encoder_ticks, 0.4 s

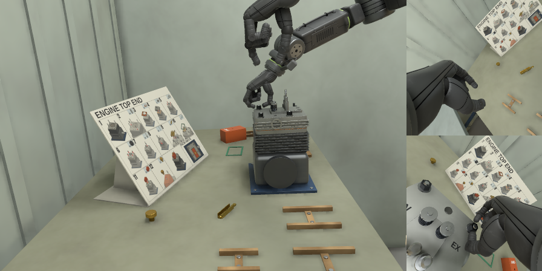R joints 74 43 -97 83 61 -37 31, 613 -181 949, 0 0 -100, 92 40 0, 11, tips 11 23 91, 15 56 92, 6 37 56, -8 35 49, -18 34 45. L joints 88 78 -84 133 61 -73 59, 453 270 1136, 0 0 -100, -100 0 0, 14, tips 12 -21 104, 13 -59 106, 5 -37 62, -8 -33 55, -18 -33 50. Torso joints 835. Base. Camera 288 856 1184, 43 -86 -27, -90 -43 -8
2895,2532,941,2992,2740,1627,2406,11,11,23,91,15,56,92,6,37,56,-8,35,49,-18,34,45,3051,2932,1093,3563,2742,1218,2724,14,12,-21,104,13,-59,106,5,-37,62,-8,-33,55,-18,-33,50,835,0,0,2048

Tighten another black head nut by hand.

2913,2543,944,3010,2756,1609,2398,12,14,22,91,15,57,92,6,37,62,-8,34,55,-18,34,49,3051,2932,1093,3563,2743,1218,2724,14,12,-21,104,12,-59,105,5,-37,63,-8,-33,55,-18,-33,49,834,0,0,2048
